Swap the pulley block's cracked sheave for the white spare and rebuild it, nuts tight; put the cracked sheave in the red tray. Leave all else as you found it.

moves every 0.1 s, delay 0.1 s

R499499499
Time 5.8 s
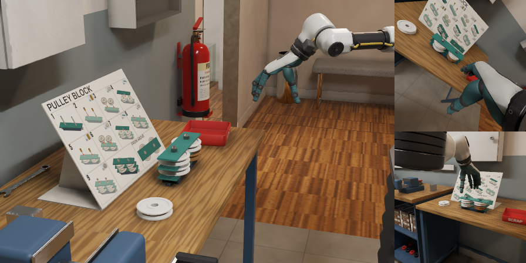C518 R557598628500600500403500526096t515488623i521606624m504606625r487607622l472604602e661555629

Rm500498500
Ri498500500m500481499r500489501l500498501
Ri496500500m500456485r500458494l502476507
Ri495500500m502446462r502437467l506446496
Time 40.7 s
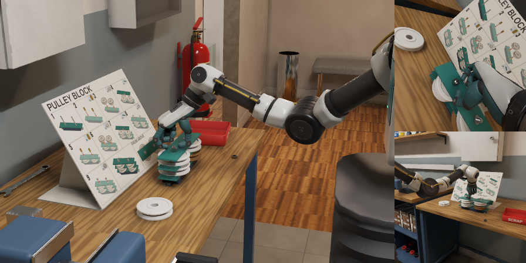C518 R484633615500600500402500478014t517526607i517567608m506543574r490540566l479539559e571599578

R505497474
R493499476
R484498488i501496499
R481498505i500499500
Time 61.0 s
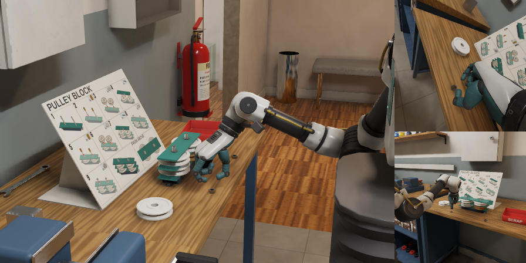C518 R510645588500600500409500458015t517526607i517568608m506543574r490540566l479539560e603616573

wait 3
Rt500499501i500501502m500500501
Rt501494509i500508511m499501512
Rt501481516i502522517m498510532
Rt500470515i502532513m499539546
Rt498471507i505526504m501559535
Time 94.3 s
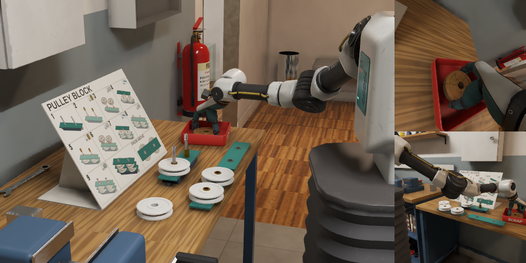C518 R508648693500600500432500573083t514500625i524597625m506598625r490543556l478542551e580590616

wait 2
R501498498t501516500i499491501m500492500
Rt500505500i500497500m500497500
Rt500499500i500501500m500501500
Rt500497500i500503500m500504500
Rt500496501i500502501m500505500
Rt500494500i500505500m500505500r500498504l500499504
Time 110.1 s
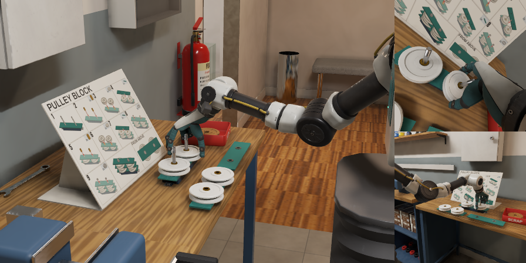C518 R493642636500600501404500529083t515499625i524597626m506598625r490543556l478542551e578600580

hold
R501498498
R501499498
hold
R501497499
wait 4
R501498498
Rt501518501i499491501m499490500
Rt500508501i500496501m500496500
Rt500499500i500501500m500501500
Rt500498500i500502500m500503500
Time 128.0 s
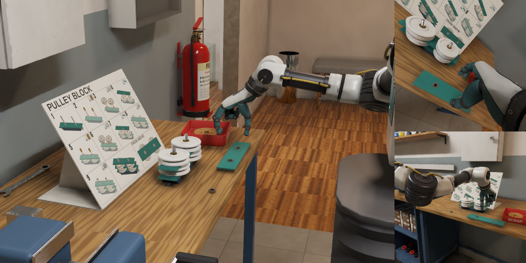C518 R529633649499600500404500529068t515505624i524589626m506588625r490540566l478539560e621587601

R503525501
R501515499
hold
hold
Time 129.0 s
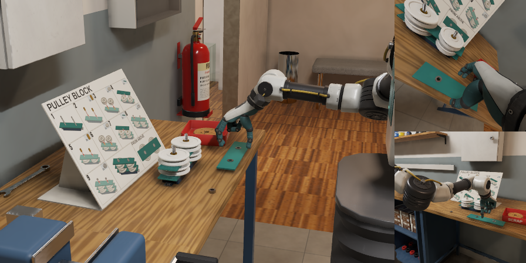C518 R530641650500600500404500529068t515505624i524589626m506588625r490540566l478539560e620591598

R500520499
R500517499500500499500
R500510499
hold
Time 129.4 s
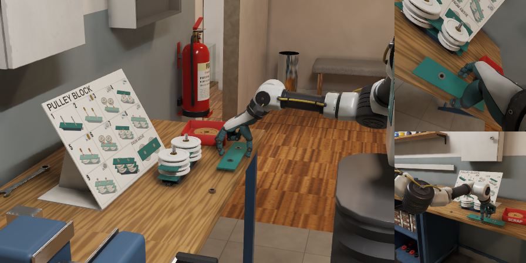C518 R530649650500600500404500529068t515505624i524589626m506588625r490540566l478539560e617596595

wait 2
Rt500505500i500496500m500495500
hold
Rt500505500i500496500m500495500
Rt500505500i500495500m500495500
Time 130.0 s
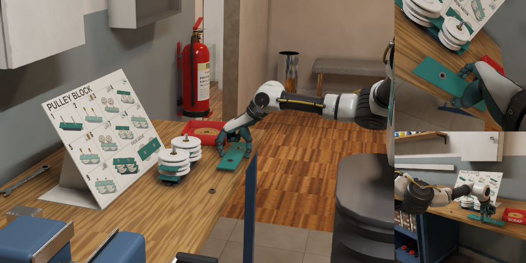C518 R530649650500600500404500529060t515509624i524585626m506584625r490540566l478539560e617596595

Rm500495500
Rt500504500i500495500m500495500
Rt500499500i500495500m500501500
Rt500506500i500497500m500497500l501500499
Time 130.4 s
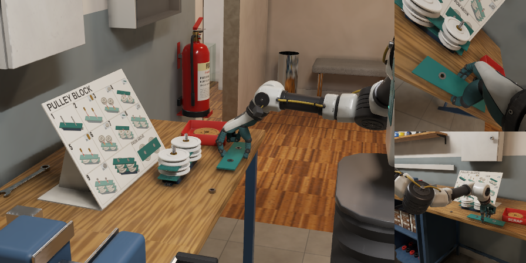C518 R530649650500600500404500529054t515512624i524581626m506581625r490540566l478539560e617596595

Rt501520497i499492499m500491498r500500498l501500498
Rt502533493i499486498m499484496r500500497l501500497
Rt502534491i499483497m499483495r500500497
Rt503535491i498481497m499481495r500500497l501500497
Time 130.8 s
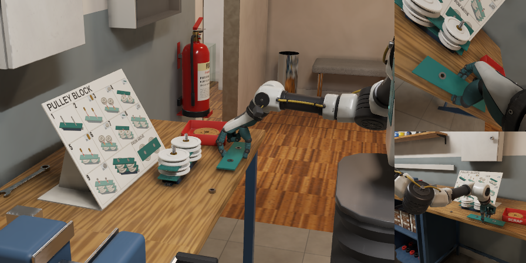C518 R530649650500600500404500529050t515515624i524580626m506580625r490540563l479539557e617596595

Rr500500497
Rm500481495r500500497l501501498
Rr500501497l500500498
R501497499
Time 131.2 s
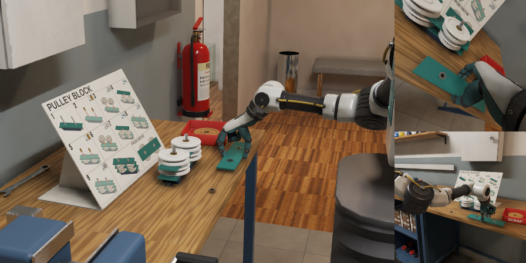C518 R530649650500600500404500529050t515514624i523579626m506579625r490540560l479540554e617596595

R501488499r500501497l500500498
R500478498
R498467498
R497463496t502536490r500501499l500501499
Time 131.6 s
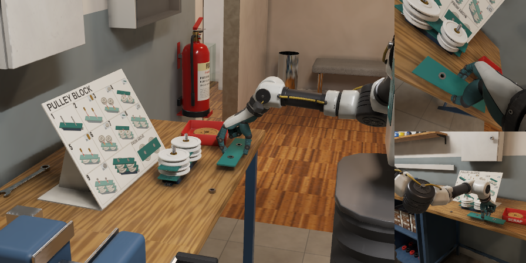C518 R530645650501600500404501530050t516514625i523579626m506579625r490541557l479539552e618594597

R495463495
R493466494
R490468492r499501499l500501499
R486469490
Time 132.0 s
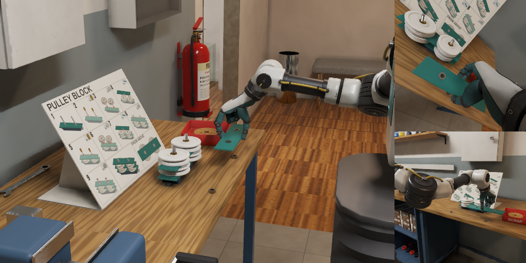C518 R527630648501600500404500529050t515514624i523579626m506579625r490542556l478541551e619588601

R479472485
R472476481
R465481476
R461488474
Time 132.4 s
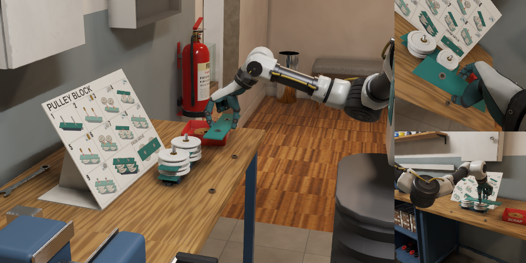C518 R518622642500600500404500530050t515514624i523579626m506579625r489543556l478541551e611591599

R459495472
R459499472
R460502472500500501500
R462502474
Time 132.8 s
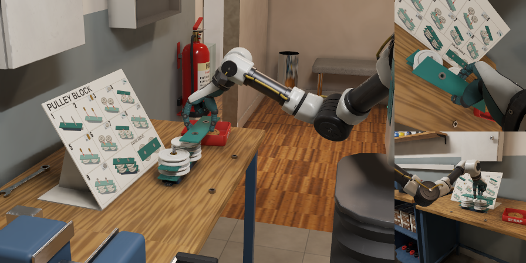C518 R499622630500600500404500529050t515514624i523579626m506579625r489543556l478541551e586601585

R468501478
R476499483
R488498490
hold
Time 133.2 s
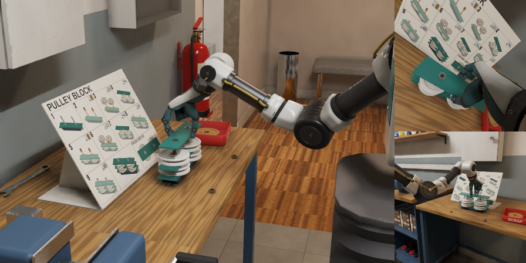C518 R488623623500600500404500529050t515514624i523579626m506579625r489543556l478541551e575601577

hold
hold
hold
hold
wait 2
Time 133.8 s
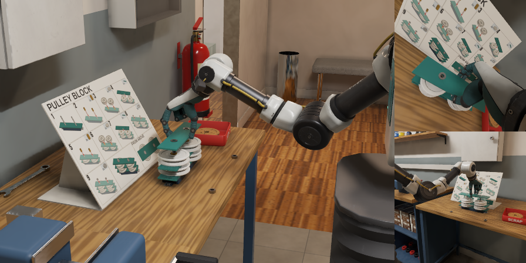C518 R488623623500600500404500529050t515514624i523579626m506579625r489543556l478541551e575601577

R501500498501500500500
R500504498502500501500
R500506498
R501505498
hold
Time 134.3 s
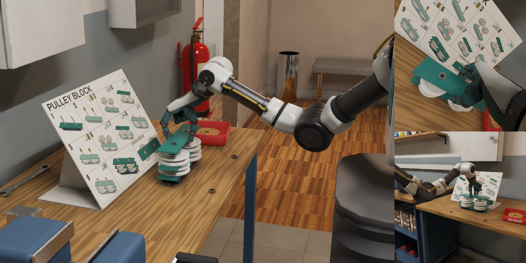C518 R488626623499600501404499529050t515514624i523579626m506579625r489543556l478541551e576603576

hold
hold
hold
hold
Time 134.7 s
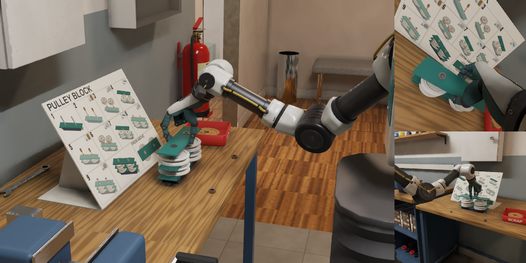C518 R488627623499600501404499529050t515514624i523579626m506579625r489543556l478541551e576603575

R501501499
R501507499
R501509498
R500506498
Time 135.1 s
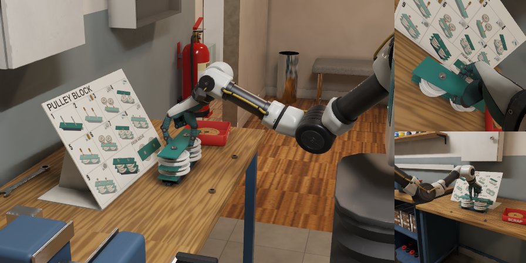C518 R488629623499600501404499529050t515514624i523579626m506579625r489543556l478541551e577603575

hold
hold
R501497499
hold
hold
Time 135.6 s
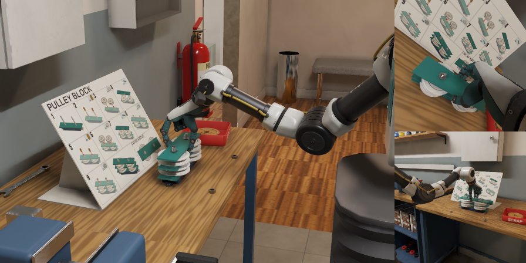C518 R488631623499600501404499529050t515514624i523579626m506579625r489543556l478541551e577604575

R501499499t501519497i500491499m499491498
Rt499500500i500499500m500499500
Rt500498500i500502500m500502500
Rt500497500i500504500m500504500
Rt500490500i500510500m500510500r500499502l500499501
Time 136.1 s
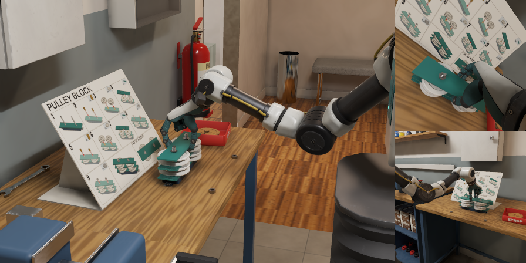C518 R488631623499600501404499529056t515511625i523582626m506582626r489543556l478541551e577604575

R501498498i500510500r501497503l501498505
Rt500495500i500504500m500504500r500498506l501499504
Rt500500499i500499500r500499504
Rt500502500m500499500l500500503
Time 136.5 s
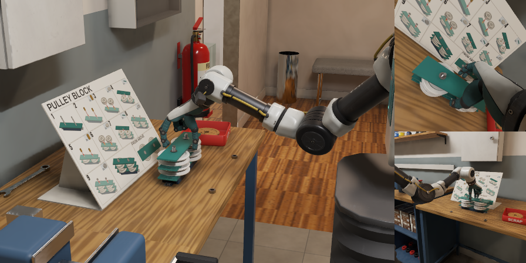C518 R488631623499600501404499529071t515504624i523589626m506589626r490540561l478540555e577604575

Rr500500502l500500503
Rr500500502
Rr500500502l500500502
Rr500500502
Rr500500502l501500501
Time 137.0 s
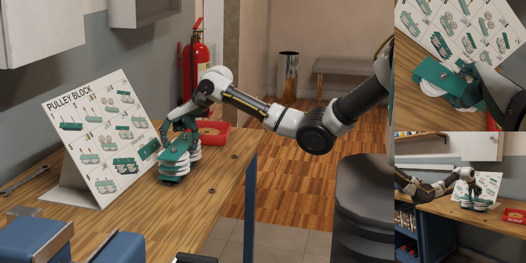C518 R488631623499600501404499529069t515505625i523589626m506589626r490540564l478540559e577604575

R501493499r500500502
R501484499l501499501
R501477499
R500476499
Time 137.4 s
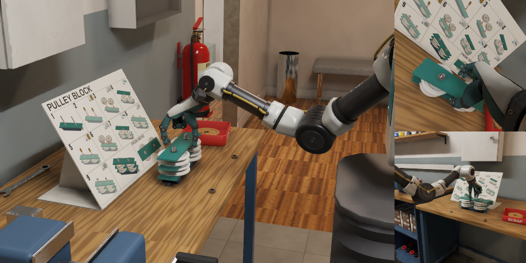C518 R488626623499600502404499530069t515505625i523589626m506589626r490540566l479539560e576603576

R500481498
hold
hold
R501498499
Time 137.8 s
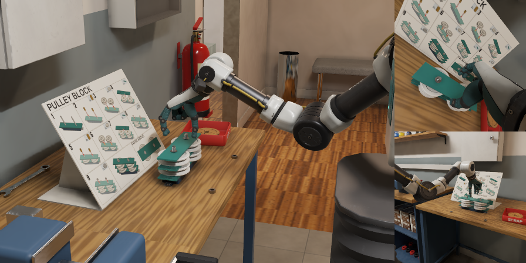C518 R488622623499600501404499529069t515505625i523589626m506589626r490540566l479539560e575602576

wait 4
Ri500501500m500499500
Rt500496500i498505500m499487496
Rt500490500i495511500m499465480
Rt501485499i494512499m500460462
Rt500487498i494510497m501473460
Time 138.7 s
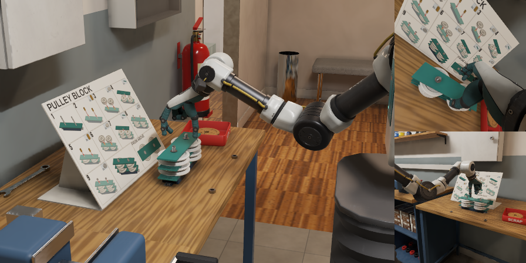C518 R488622623499600501404499529067t515498625i520598626m505561612r490540566l479539560e575602576

Ri496506498m501490475
hold
Rt500499500m500499494
Rm500500495
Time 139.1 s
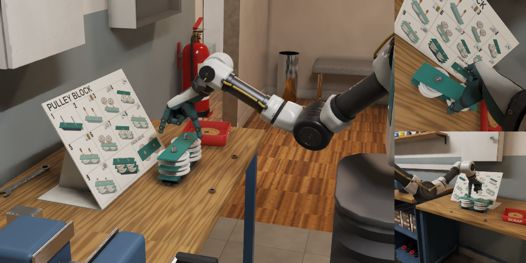C518 R488622623499600501404499529072t515488623i515606623m506543579r490540566l479539560e575602576

R501495498t500516502i500488502
R503491495500499500500t500512502
R504488493500497500500t500513501i500488500
R506488491500496499500i500489491
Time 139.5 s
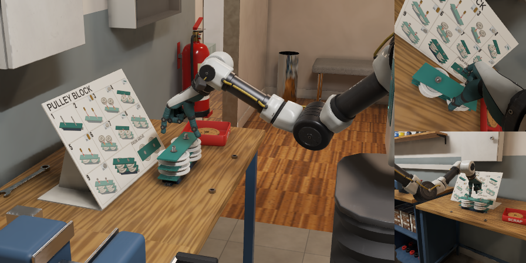C518 R488621622499600501404499529057t515497625i515596626m506544574r490540566l479539560e575602577

R508492488500495499500i500488486
R511498483500492500500t500501497i501489485
R514503479500490500500t501505492i502490491
R515504477500489500500t501510484i502490496
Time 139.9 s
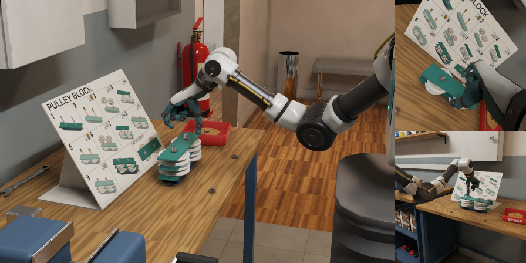C518 R491619618499600501402499522042t515504625i515579612m506544574r490540566l479539560e578603577

R514505476500489500500t501510484i501492499
R514506476499489499500t500510490
R514506476499490499500t501510496
R514506477499490500500t500503499i500498499
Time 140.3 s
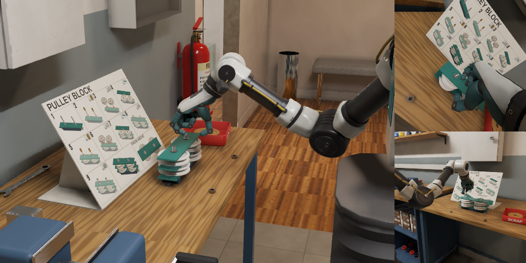C518 R497621609500600501400499506024t516517608i517569608m506544574r490540566l479539560e586607577

R514506477500489500500t500504498i501493497m500500498r500501498l500501498
R514506477500489500500t500501500i500501500m500500501r500501500l500501500
R514508478499489499500t500501500i500501501m500500501
R512509480499490499500t500502500i499504501r500500501l500500501
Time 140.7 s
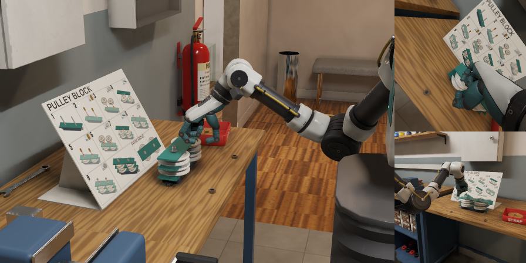C518 R504625599500600501401500489016t517524606i518566607m506543574r490541565l479540559e595611577

R510510483499490500500
R509511484500491500500
R509513487500493500500t501500500
R507515488500495500500
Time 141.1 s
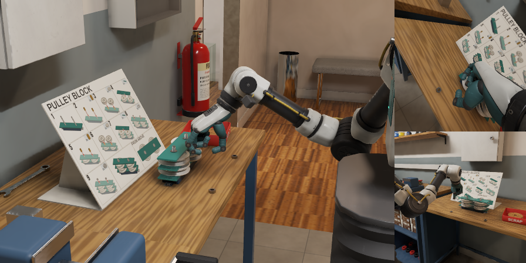C518 R507629593500600501403500478016t516525606i517569607m506543574r490541566l479540560e599612577

R506516490
R504517492
R503517494500499500500
R502516496
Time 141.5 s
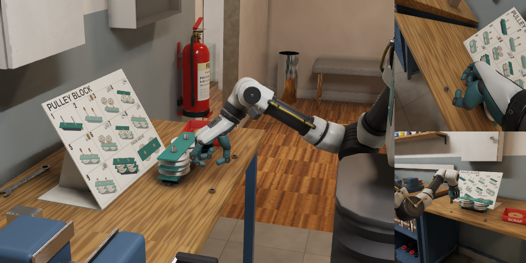C518 R510636589500600501404500473016t517525606i517569607m506543574r490541566l479540560e603615574

R502514497
R501513498
R501510498
hold
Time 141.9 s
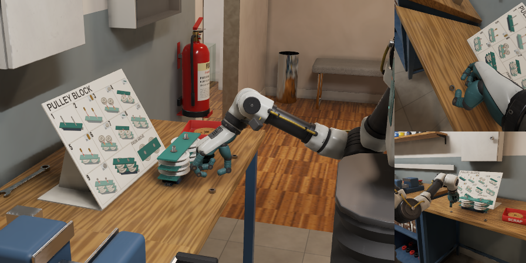C518 R510643588500600500404500472016t517525606i517569607m506543574r490541566l479540560e605617570

hold
R500498499
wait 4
R500507499500498500500
R500515499500496500500
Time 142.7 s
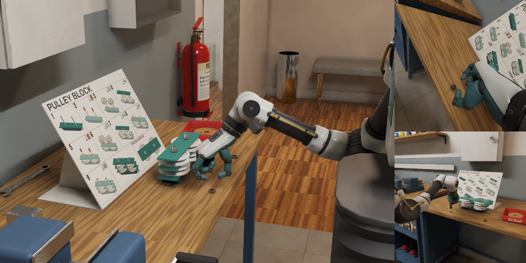C518 R510645588500600501404500472016t517525606i517569607m506543574r490541566l479540560e605617570

R500520499499496500500
R500518500500496500500
R500514500500497500500
R500508499
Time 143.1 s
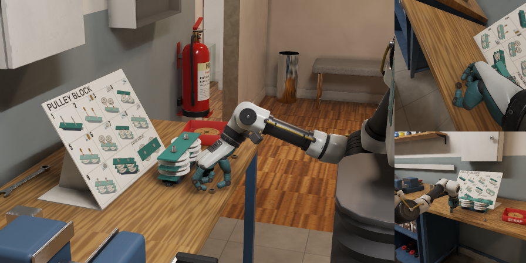C518 R510653588500600500406500466016t517525606i517569607m506543574r490541566l479540560e604618569

R500503498
hold
R501499499
Ri500500501
hold
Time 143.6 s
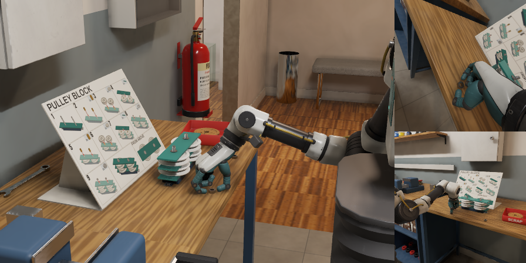C518 R510654588500600500406500466016t517525606i517569607m506543574r490541566l479540560e604618568

Rt500505501i500496501
Rt500505500i500495500
Rt500504500
Ri501495500
Rt500501500
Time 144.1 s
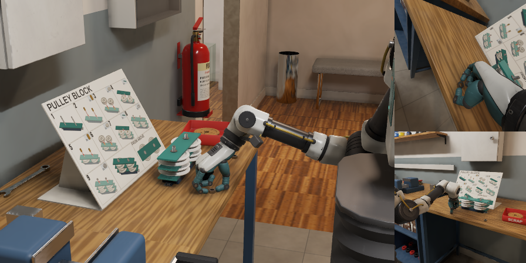C518 R510654588500600500406500466009t517530606i518565607m506543574r490541566l479540560e605618568

Rt500502500i500496500
Rt500503500i500496500
Rt500500499i500500501
Rt500501499i500498499m500500499r500500499l500500499
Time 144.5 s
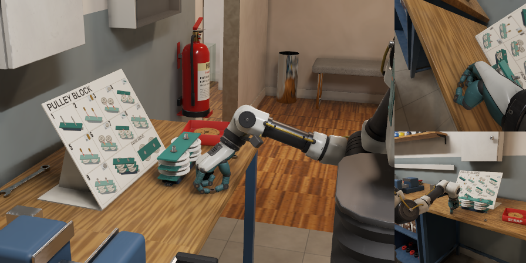C518 R510654588500600500406500466006t517532607i518561608m506543574r490541566l479540560e605618568

Rt501505497i501495497m500500497r500500497l500500497
Rt501507497i501493496l501500497
Ri501494497m500500497r500500497
Rt500507497i501492497m500500497r500500497l501501498
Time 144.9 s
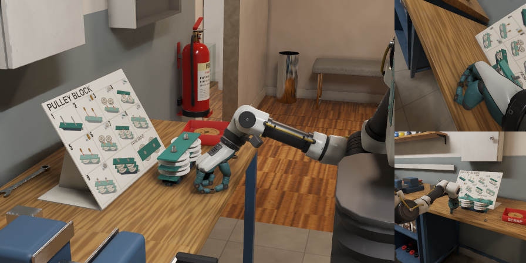C518 R510654588500600500406500466005t518532606i518561607m506543571r490540563l479540557e605618568

R500499499m500500497l501500498
R500500499m500500497r500500497l500500498
R500500499m500500497l500500498
Rm500500497r500501497l500500498
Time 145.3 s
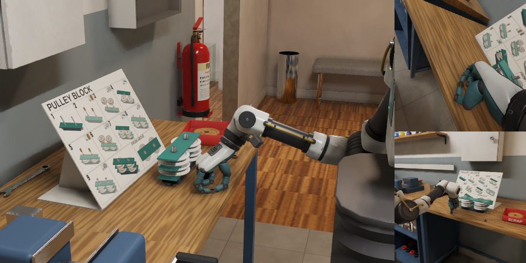C518 R510654588500600500406500466005t518532606i518560607m506544568r490540561l479540555e605618568

R500499499
Rm500501497r500501498l500501498
hold
hold
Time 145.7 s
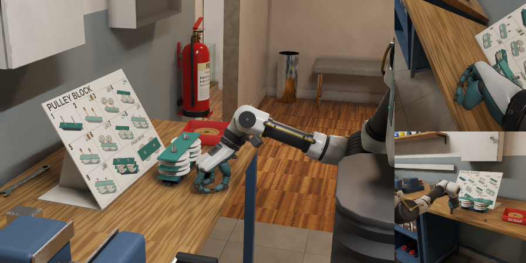C518 R510654588500600500406500466005t518533606i518560607m506544564r490541557l479541552e605618568

Rm500501499r499501499l500501499
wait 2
R500497499
R500495499
R500492499
